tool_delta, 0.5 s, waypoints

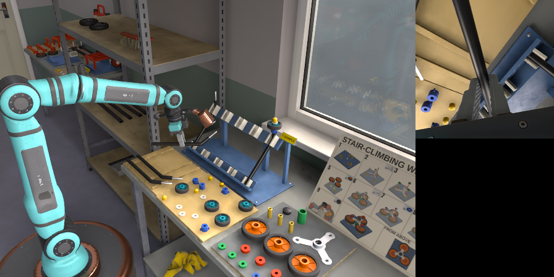R -125 803 1391, 17 98 7, 10 -9 99, 14. Base. Camera 924, -1 49 87, 100 2 0

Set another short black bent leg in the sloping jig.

R437536484439483456486 B500500500
